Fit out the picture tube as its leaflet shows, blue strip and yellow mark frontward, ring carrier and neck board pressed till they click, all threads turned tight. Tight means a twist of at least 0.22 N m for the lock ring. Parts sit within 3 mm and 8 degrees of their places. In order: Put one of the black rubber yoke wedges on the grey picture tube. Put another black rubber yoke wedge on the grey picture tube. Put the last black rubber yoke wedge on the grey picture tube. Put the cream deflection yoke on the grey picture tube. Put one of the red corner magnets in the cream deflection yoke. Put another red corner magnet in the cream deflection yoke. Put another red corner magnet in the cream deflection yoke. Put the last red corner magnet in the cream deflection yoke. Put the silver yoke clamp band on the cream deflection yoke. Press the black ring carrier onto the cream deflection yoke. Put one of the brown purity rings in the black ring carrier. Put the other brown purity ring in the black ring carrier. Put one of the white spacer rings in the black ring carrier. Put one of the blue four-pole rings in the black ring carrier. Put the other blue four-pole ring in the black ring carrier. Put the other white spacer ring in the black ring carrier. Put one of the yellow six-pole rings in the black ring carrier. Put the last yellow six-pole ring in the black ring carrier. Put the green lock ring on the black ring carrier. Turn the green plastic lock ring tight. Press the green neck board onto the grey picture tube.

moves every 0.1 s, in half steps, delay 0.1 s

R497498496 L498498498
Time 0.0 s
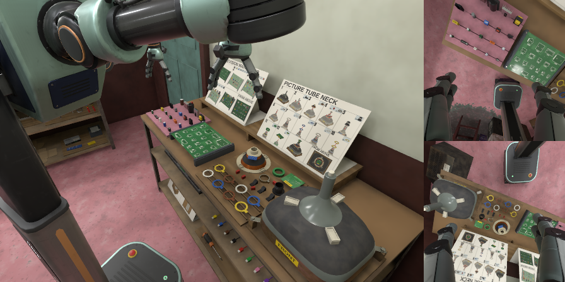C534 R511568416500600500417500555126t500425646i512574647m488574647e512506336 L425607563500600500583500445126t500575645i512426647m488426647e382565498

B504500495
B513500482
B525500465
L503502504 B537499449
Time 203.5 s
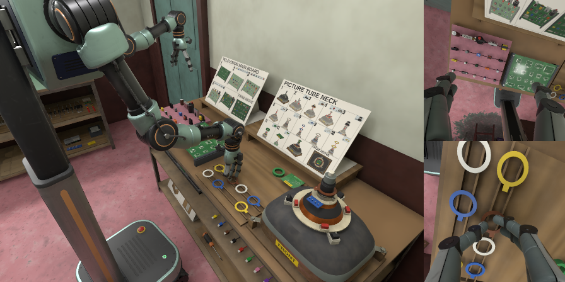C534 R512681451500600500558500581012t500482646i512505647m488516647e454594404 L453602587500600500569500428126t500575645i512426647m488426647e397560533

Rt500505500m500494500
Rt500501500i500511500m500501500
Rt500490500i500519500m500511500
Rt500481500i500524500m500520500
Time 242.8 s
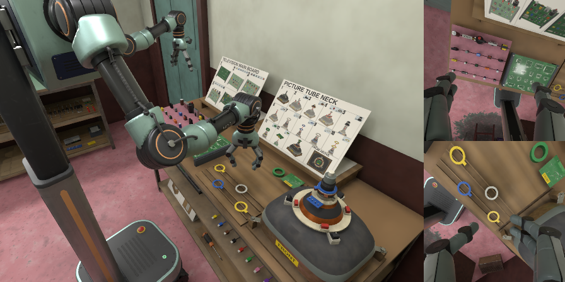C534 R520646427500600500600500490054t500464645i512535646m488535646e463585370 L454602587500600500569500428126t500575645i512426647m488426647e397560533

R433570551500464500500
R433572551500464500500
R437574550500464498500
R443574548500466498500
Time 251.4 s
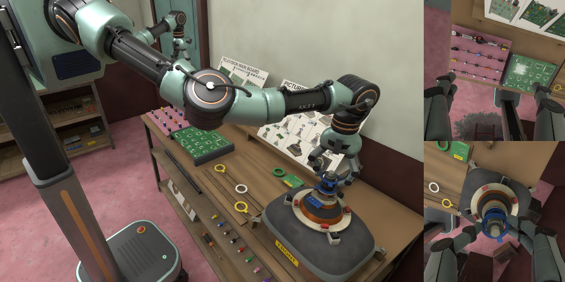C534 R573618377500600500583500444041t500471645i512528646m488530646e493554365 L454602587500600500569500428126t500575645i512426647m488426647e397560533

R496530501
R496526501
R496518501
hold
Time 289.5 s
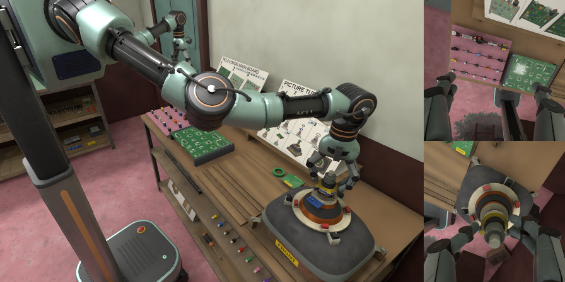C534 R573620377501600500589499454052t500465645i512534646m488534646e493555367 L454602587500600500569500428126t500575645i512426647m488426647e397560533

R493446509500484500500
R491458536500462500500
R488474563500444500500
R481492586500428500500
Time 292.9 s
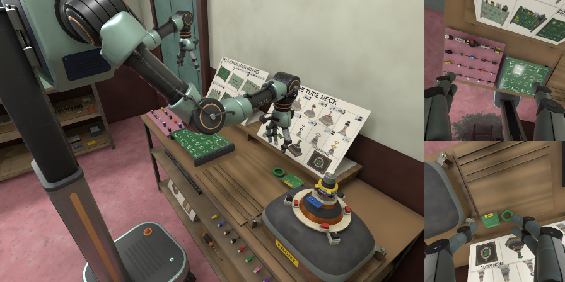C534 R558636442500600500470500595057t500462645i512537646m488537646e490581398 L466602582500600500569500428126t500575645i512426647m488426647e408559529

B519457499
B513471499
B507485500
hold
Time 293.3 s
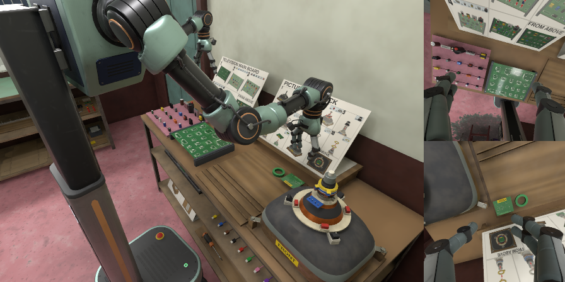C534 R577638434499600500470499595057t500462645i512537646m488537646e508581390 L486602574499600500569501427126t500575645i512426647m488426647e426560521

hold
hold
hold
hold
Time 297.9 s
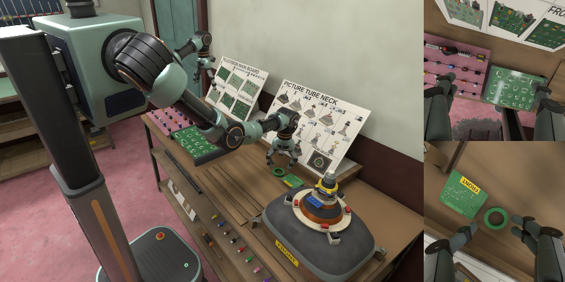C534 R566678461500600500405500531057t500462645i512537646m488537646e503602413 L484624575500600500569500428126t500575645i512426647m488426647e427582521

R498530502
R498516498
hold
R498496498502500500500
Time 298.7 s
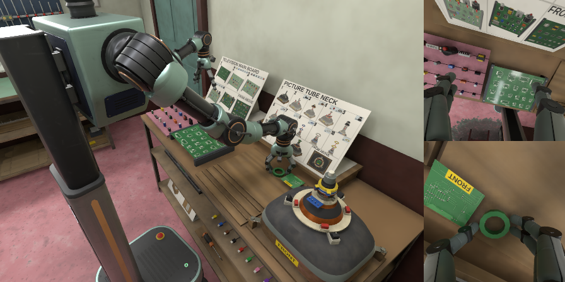C534 R565685462500600500405500531052t500465645i512534646m488534646e505600416 L484624575500600500569500428126t500575645i512426647m488426647e427582521

Rt500500501i500500501m500495500
Rt500499500i500501500m500499500
Rt500508498i500495499m500496499
Rt500517496i500489498m500491498
Rt500522494i500484497m500486497
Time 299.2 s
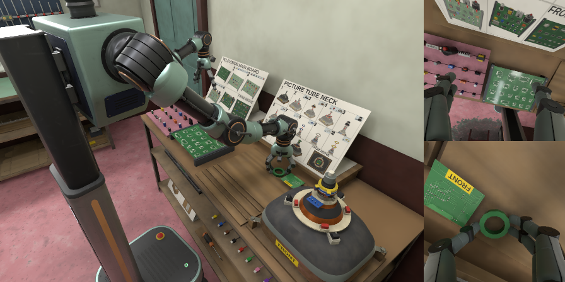C534 R565685462500600500405500531047t500468645i512532646m488531646e505600416 L484624575500600500569500428126t500575645i512426647m488426647e427582521

Rm500485497
Ri500483496m500484496
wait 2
R498482498
R498464498500498500500
R498440500500494500500
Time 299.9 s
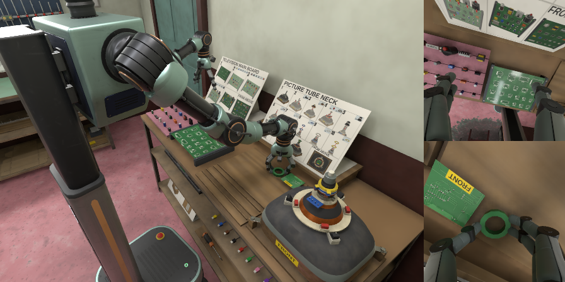C534 R565684462500600500405500531045t500469645i512532646m488530646e504601416 L484624575500600500569500428126t500575645i512426647m488426647e427582521

R497420507500490500500
R496408523500484500500
R494404537498478500500
R495402547498476500500
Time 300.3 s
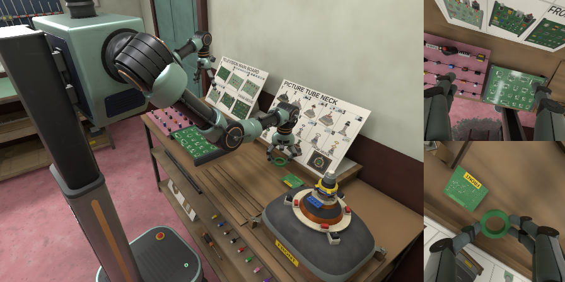C534 R565669464500600501403500524045t500469645i512532646m488530646e503603414 L484624575500600500569500428126t500575645i512426647m488426647e427582521

R496402551500478500500
R494406552500478502500
R495404556500476502500
R494406554500476500500
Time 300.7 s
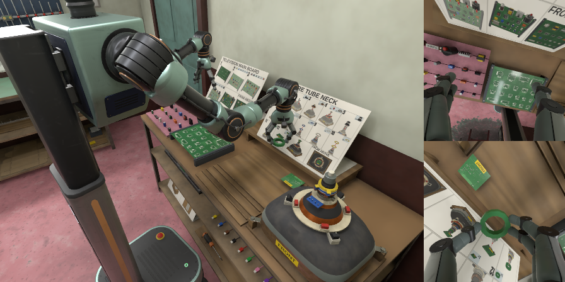C534 R564647476500600500400500505045t500469645i512532646m488530646e505595424 L484624575500600500569500428126t500575645i512426647m488426647e427582521

R492408554500476500500
R493406556500476500500
R493406556500478500500
R494408554500478500500
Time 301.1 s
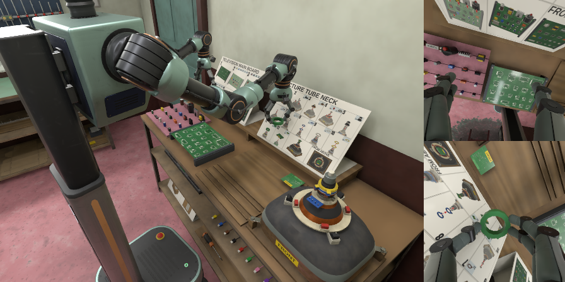C534 R564630487500600500401500490045t500469645i512532646m488530646e507587432 L484624575500600500569500428126t500575645i512426647m488426647e427582521

R494406554500476500500
R492406554500476500500
R492410552500478500500
R492428540500482500500
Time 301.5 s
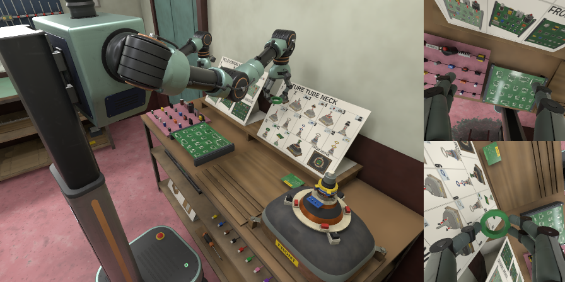C534 R563608500499600500404499471045t500469645i512532646m488530646e510567444 L484624575500600500569500428126t500575645i512426647m488426647e427582521

R494448527502488500500
R496472513502494500500
R496490503
hold
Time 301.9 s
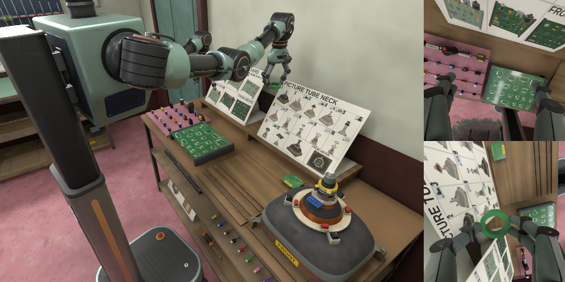C534 R562600505499600500407500464045t500469645i512532646m488530646e510560447 L484624575500600500569500428126t500575645i512426647m488426647e427582521

R497498496
hold
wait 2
R497498494
hold
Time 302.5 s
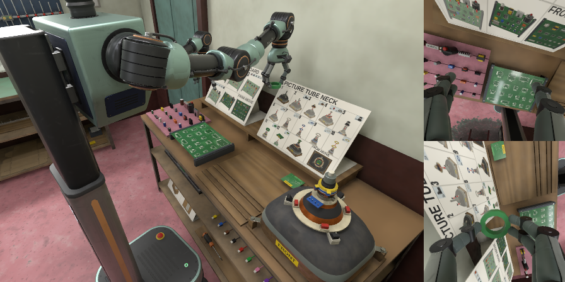C534 R562599505499600500407500464045t500469645i512532646m488530646e510560447 L484624575500600500569500428126t500575645i512426647m488426647e427582521

hold
R497498496
hold
B499499497
B497495488
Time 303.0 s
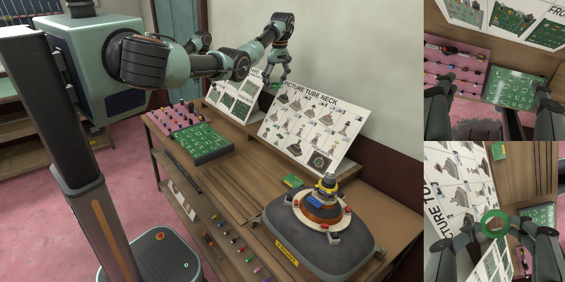C534 R562600505499600500407500464045t500469645i512532646m488530646e510560447 L484624575500600500569500427126t500575645i512426647m488426647e427582521

B494490474
B491484461
B487480448
B485476440
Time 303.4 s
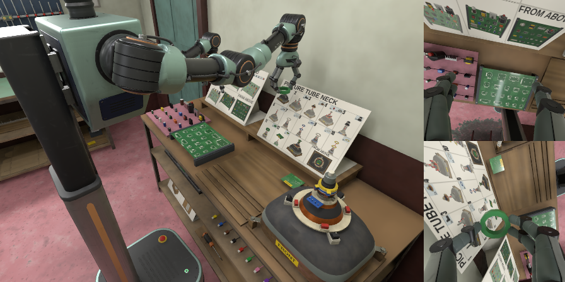C534 R570600487500600500404500472045t500469645i512532646m488530646e513560435 L498625563500600500562500422126t500575645i512426647m488426647e435582515

B482473430
B481471426
B480470421
B481471422
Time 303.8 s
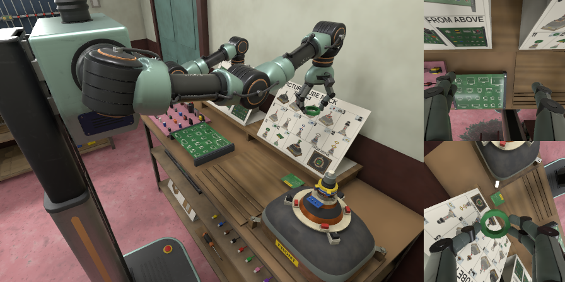C534 R582600438500600500400500493045t500469645i512532646m488530646e516560401 L528624527500600500545500411126t500575645i512426647m488426647e455583495

B481472424
B482473430
B484476438
B487479445
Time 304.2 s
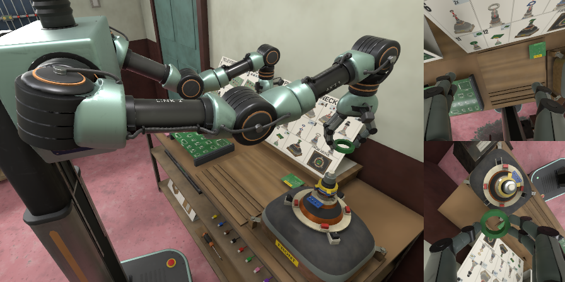C534 R584600385500600501401499514045t500469645i512532646m488530646e512560364 L550624484500600500525500403126t500575645i512426647m488426647e472582468

B490484457
B493489471
B496494485
hold
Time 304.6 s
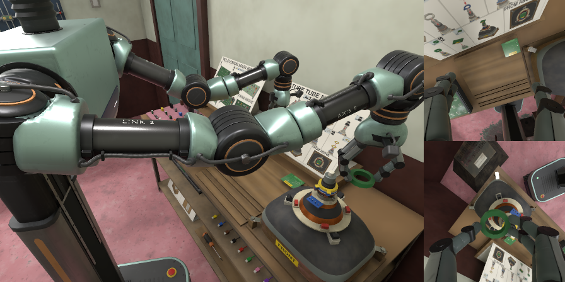C534 R580600357500600501403500525045t500469645i512532646m488530646e504560340 L558624459500600501514501401126t500575645i512426647m488426647e480582449

hold
hold
hold
hold
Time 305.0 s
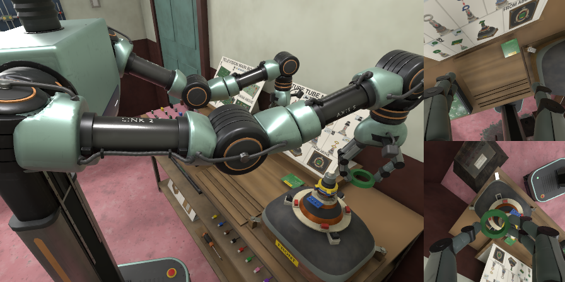C534 R580600359500600500403500525045t500469645i512532646m488530646e504560341 L558624461500600500514500401126t500575645i512426647m488426647e480582449

hold
hold
hold
R494498503
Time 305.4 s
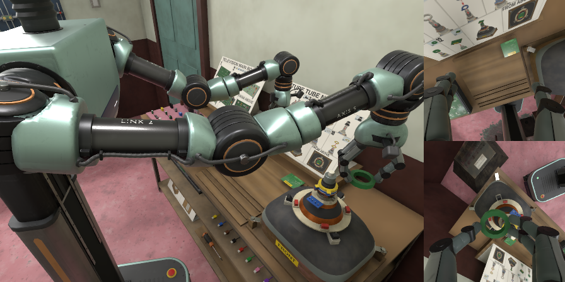C534 R580600358500600501403500525045t500469645i512532646m488530646e504560341 L558624460500600500514500401126t500575645i512426647m488426647e480582449

R489502518500496500500
R480506540500490500500
R472514565500484500500
R466520580500482500500
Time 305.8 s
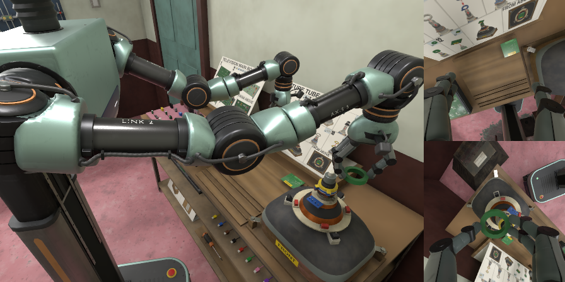C534 R578601364500600501402500521045t500469645i512532646m488530646e503561343 L558624460500600500514500401126t500575645i512426647m488426647e480582449

R469526570500484500500
R475528548500486500500
R485532523
R493530507
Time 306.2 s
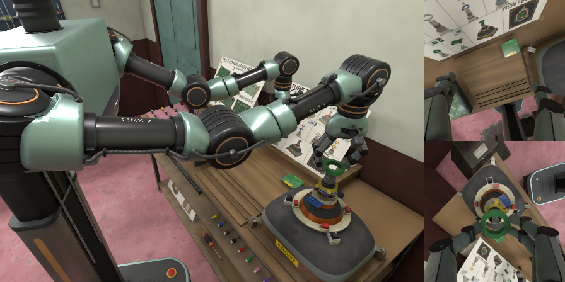C534 R573607377499600500400499510045t500469645i512532646m488530646e500565351 L558624460500600500514500401126t500575645i512426647m488426647e480582449

R498520498
hold
hold
hold
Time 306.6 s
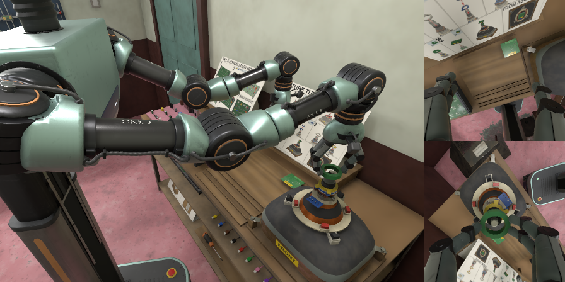C534 R573610377499600500400499509045t500469645i512532646m488530646e499566351 L558624460500600500514500401126t500575645i512426647m488426647e480582449

R495498497
R495500497
R497514494500500498500
R499526494
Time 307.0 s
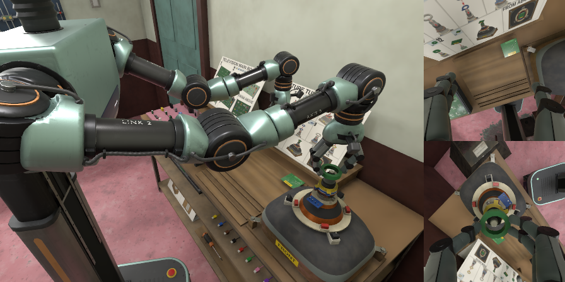C534 R573611377499600501400499510045t500469645i512532646m488530646e499567351 L558624460500600500514500401126t500575645i512426647m488426647e480582449

R497530494
R495526497
R496522499
R496518499
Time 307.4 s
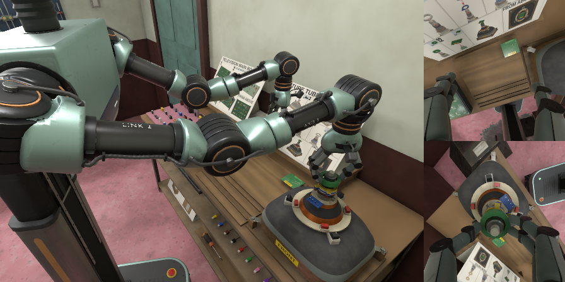C534 R573617377500600500400500509045t500469645i512532646m488530646e498569351 L558624460500600500514500401126t500575645i512426647m488426647e480582449

hold
R496502499
hold
hold
R496500499500530500500
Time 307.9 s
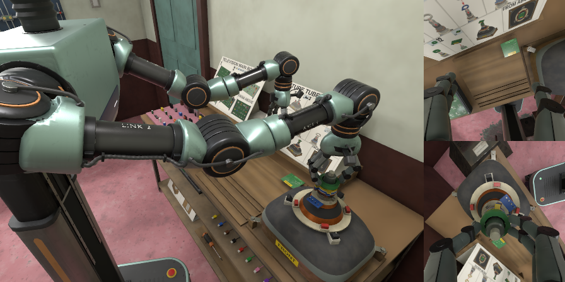C534 R573619377500600500400500510045t500469645i512532646m488530646e498570351 L557624460500600500514500401126t500575645i512426647m488426647e480582449

R496500499500564500500
R495500497500592500500
R495500497500608500500
R495500497500616500500
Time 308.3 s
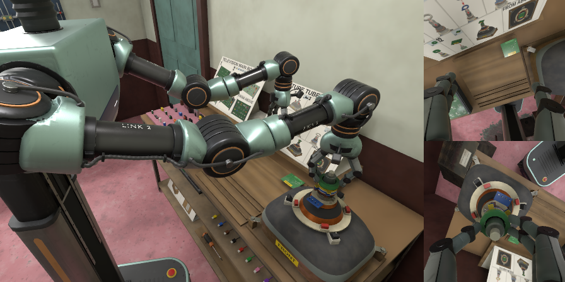C534 R573619376500600500417500555045t500469645i512532646m488530646e498570351 L558624460500600500514500401126t500575645i512426647m488426647e480582449

R496500499500618500500
R496500499500616500500
R494500499502616500500
R494500499502616500500
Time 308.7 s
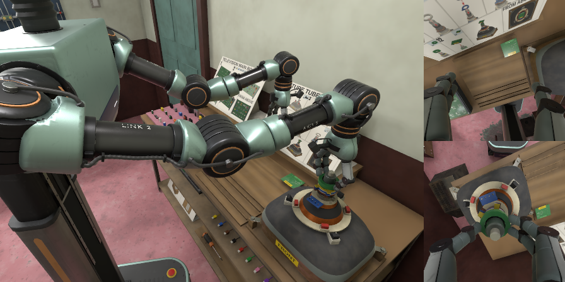C534 R573619376500600500487500599045t500469645i512532646m488530646e498570351 L558624460500600500514500401126t500575645i512426647m488426647e480582449

R494500499500616500500
R494500499500616502500
R494500501500618500500
R496500501502618500500
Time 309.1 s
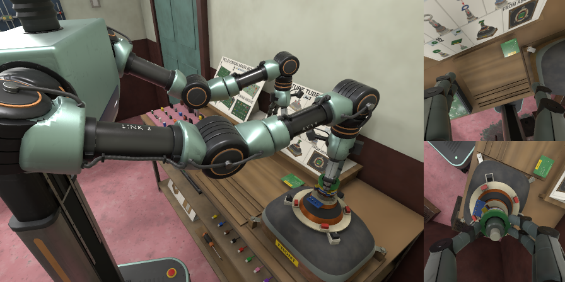C534 R573619376500600500565500576045t500469645i512532646m488530646e497571351 L558624460500600500514500401126t500575645i512426647m488426647e480582449

R496500501502616500500
R496500501502616500500
R496500501500618500500
R496500501500616500500
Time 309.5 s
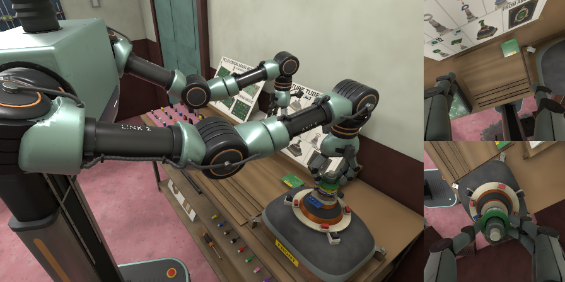C534 R573619376500600500600500502045t500469645i512532646m488530646e497571351 L557624460500600500514500401126t500575645i512426647m488426647e480582449

R496500501500618500500
R498500500502618500500
R498500500502618500500
R498500500500618500500
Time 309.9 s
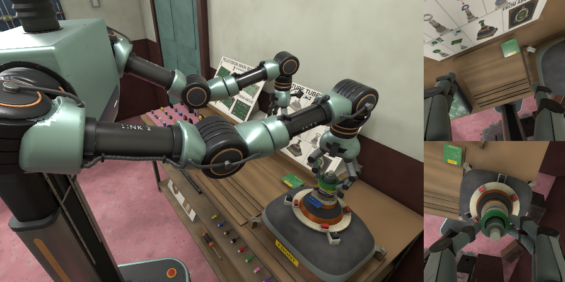C534 R573619377500600500559500419045t500469645i512532646m488530646e497571351 L557624460500600500514500401126t500575645i512426647m488426647e480582449

R498500500500616500500
R498500500500618500500
R498500500502618500500
R498500498502616500500
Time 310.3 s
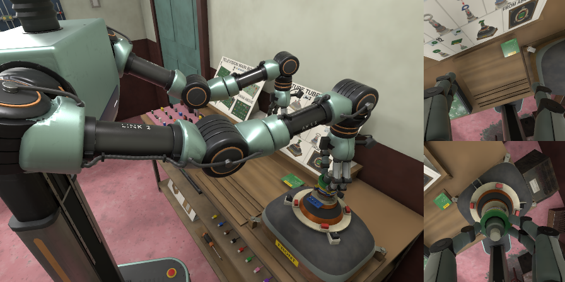C534 R573619377500600500489500401045t500469645i512532646m488530646e497570351 L558624460500600500514500401126t500575645i512426647m488426647e480582449

R498500498500602500500
R498500498500582500500
R498500498500552500500
hold
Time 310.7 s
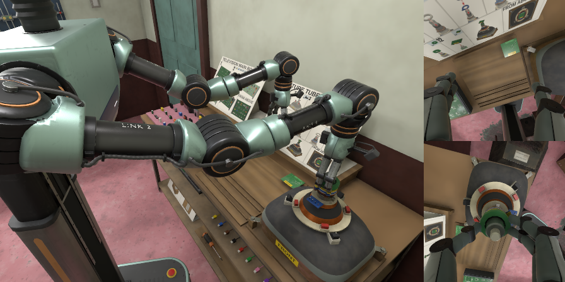C534 R573619377500600500429500429045t500469645i512532646m488530646e498570351 L558624460500600500514500401126t500575645i512426647m488426647e480582449

R498500498500504500500
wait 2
Rt500516496i500487498m500487498
Rt500506498i500495499m500495499
Rt500499500i500501500m500501500
Rt500498500i500502500m500502500
Rt500497500i500503500m500503500
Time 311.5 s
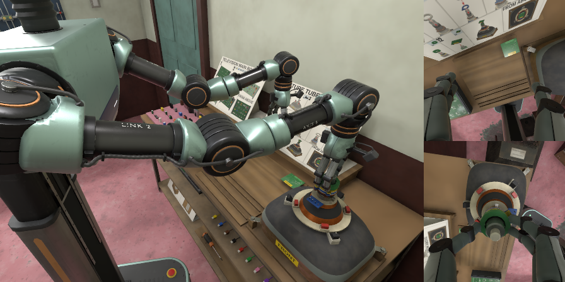C534 R573619377500600500426500433047t500468645i512533646m488531646e498569351 L557624460500600500514500401126t500575645i512426647m488426647e480582449

Rt500496500i500504500m500504500
Rt500495500i500504500m500504500
Ri500502500
R496496499500496500500
